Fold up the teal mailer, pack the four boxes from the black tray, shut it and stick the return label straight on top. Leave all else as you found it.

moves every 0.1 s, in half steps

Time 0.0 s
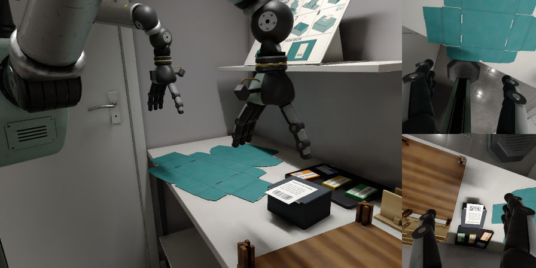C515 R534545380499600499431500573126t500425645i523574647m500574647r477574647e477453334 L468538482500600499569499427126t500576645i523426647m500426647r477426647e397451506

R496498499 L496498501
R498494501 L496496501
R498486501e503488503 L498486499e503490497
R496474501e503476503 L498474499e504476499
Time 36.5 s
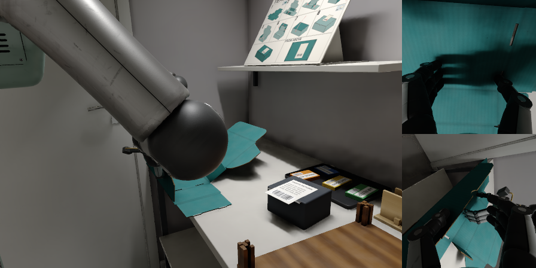C515 R463579458495557582497418557072t500452645i523543647m500543647r477543647e496524329 L477598493501600499461502592100t500559645i523442646m500441646r477442646e415490511

R552512522499490498500t500507500 Lt500499500i500500501m500500501r500500501
R533510513
R507502502
R472498481502506499500 Lt500498500i500501500m500501500r500501500
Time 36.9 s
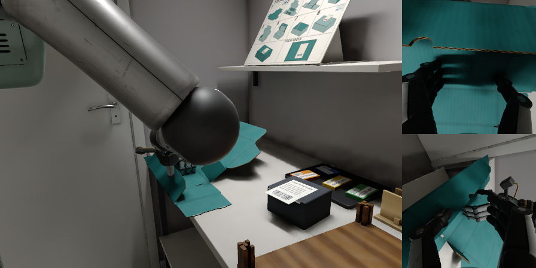C515 R469580461492558581494418558066t500459645i523543647m500543647r477543647e499521331 L477598493501600499461502592100t500558645i523441647m500441647r477441647e415490512

R446498459504510499500 Li500502500m500502500r500502500
R445510441506508500500t500498500 Lt500497500
R461522430513502500500t500497500
R475530422517498501500t500496500e479500427 Lt500498500i500501501m500501501r500501501
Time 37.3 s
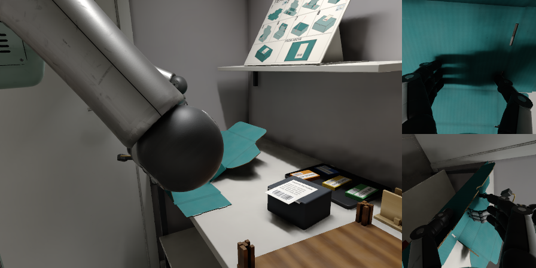C515 R458582449496554584497416554066t500459645i523543647m500543647r477543647e492525319 L477598493501600499461502592100t500559645i523441646m500441646r477441646e415490512

R493528421519496501500 Lt500499500
R511522418519494501500
R522510427517492501500
R518506455t500499500
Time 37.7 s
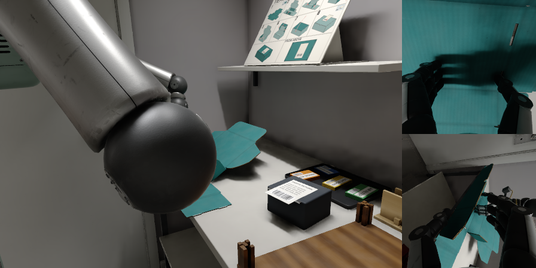C515 R460586432492542590496409542069t500456645i523543647m500543647r477543647e490521304 L477598493501600499461502592100t500559645i523441646m500441646r477441646e415490512

R506502486
R500500500 Lt500499500
hold
Lr500500501
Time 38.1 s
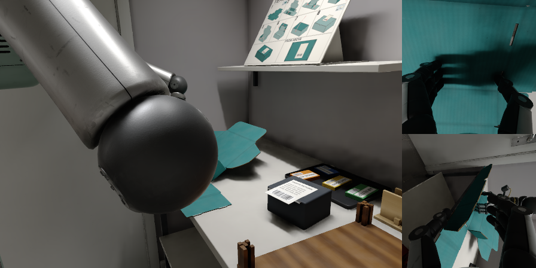C515 R460586430491541591496409541069t500456645i523543647m500543647r477543647e490520303 L477598493501600499461502592100t500559645i523441646m500441646r477441646e415490512

hold
R519492509498494499500
R555478525491482498500 Lt500500501
R573474541487474498500e569448544
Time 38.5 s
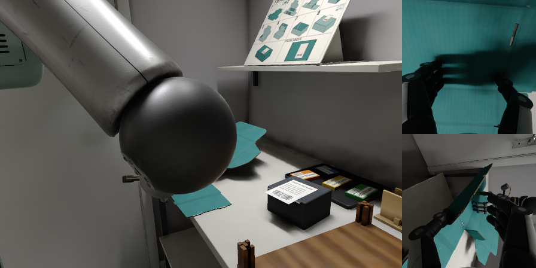C515 R465584433486544589492410543069t500456645i523543647m500543647r477543647e495517304 L477598493501600499461502592100t500559645i523441646m500441646r477441647e415490512

R563480550485470498500
R540490559484472496500 L493522498
R525494570484474494500
R505498574488478495500 Lt500499499r500501500
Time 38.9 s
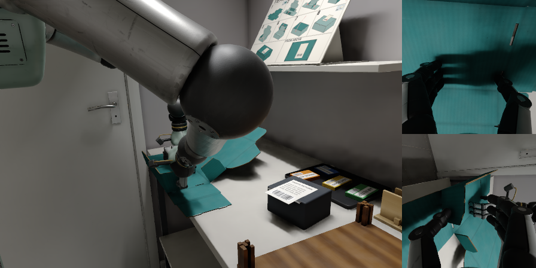C515 R475582447468554578479416550069t500456645i523543647m500543647r477543647e506510320 L477598493501600499461502592100t500559646i523442646m500441646r477442647e415490512

R488500572493488498500
R467506560t500499501
R456510548 Lt500498500
R447516534e485524540 Lt500499500
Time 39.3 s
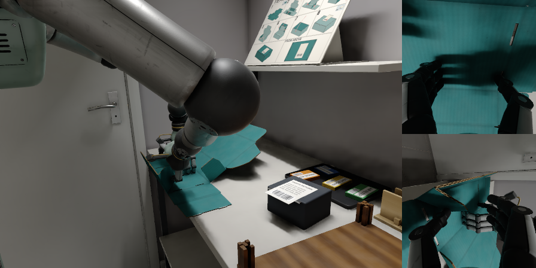C515 R468584459466556575477417551071t500454645i523543647m500543647r477543647e506513335 L477598493501600498461502592100t500559645i523441646m500441646r477441646e415490512

R441524519e482526530
R452524508t500501500
hold
R512492492
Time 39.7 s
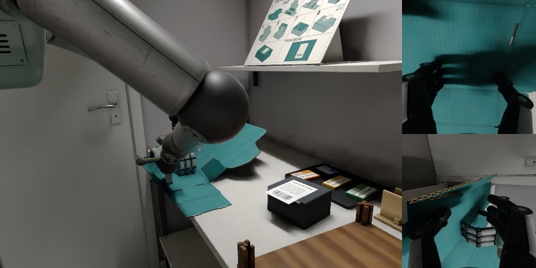C515 R461587461466556575477417551069t500456645i523543647m500543647r477543647e503517339 L477598493501600499461502592100t500559645i523441646m500441646r477441646e415490512

R548472480 Lr500501500
R567464458
R559468433 Lt500500501
R541478413e516462420 Lr500501501
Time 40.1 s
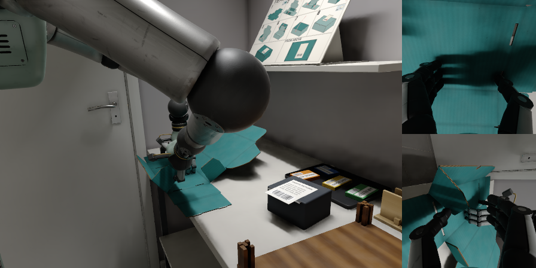C515 R473581450466556575477417551069t500456645i523543647m500543647r477543647e508510329 L477598493501600498461502592100t500559645i523441646m500441646r477441646e415490512

R520486411e506468419
R503498424502508499500e491484426
R498508444502522501500
R498512457504532501500
